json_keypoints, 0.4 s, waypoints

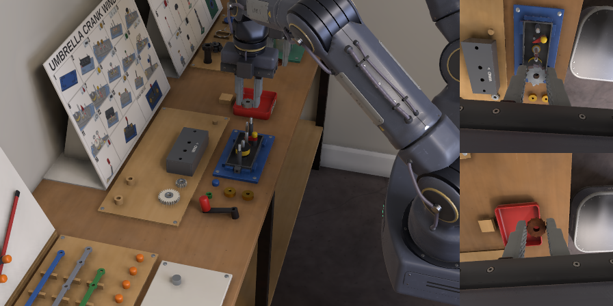R 494 -352 109, 0 0 -100, -100 -3 0, 26. L 500 -113 139, 0 0 -100, -100 -3 0, 26. Base. Camera 147 1218 1010, 23 -77 -59, -96 -29 1
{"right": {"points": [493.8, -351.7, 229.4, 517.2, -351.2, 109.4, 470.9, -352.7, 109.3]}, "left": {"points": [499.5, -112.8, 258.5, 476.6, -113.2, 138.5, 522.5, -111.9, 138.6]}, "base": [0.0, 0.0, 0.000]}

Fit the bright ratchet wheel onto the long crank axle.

{"right": {"points": [494.0, -352.7, 229.9, 512.6, -352.6, 109.9, 476.0, -353.7, 109.8]}, "left": {"points": [500.1, -113.1, 206.1, 481.7, -113.4, 86.1, 518.4, -112.1, 86.1]}, "base": [0.1, -0.1, 0.000]}
